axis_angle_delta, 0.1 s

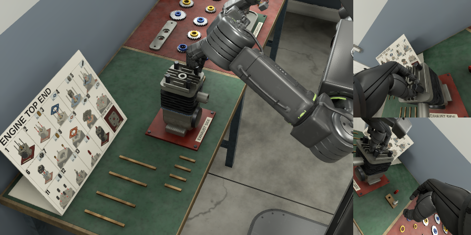R 454 -289 1072, 0 0 -100, 97 26 0, 15, tips 13 20 104, 13 58 105, 5 37 62, -8 34 55, -18 33 50. L 500 -82 1045, 3 3 -100, -90 -44 -3, 1, tips 2 -28 105, 23 -46 106, 6 -38 58, -8 -34 53, -18 -35 47. Base. Camera 150 930 1954, 26 -63 -73, -92 -38 1

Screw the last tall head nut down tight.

right position: 0.0 0.0 0.0; gripper: 1.4; thumb: -0.1 0.0 0.0; index: -0.1 0.0 0.0; middle: 0.0 0.0 0.0; little: 0.0 0.0 0.0
left position: 0.0 0.0 0.0; gripper: 0.7; thumb: 0.4 0.5 0.0; index: -0.3 -0.5 0.0; middle: 0.0 0.0 -0.1; ring: 0.0 0.0 0.0; little: 0.0 0.0 0.0
base: 0.0 0.0 0.0
